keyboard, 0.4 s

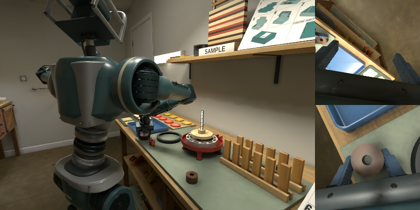R -99 423 1045, -10 87 49, 98 0 20, 57. L -380 108 1062, 0 100 0, -82 0 57, 110. Base. Camera 461, 0 20 98, 100 2 0

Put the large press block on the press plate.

R> d16 r44 s9 x10
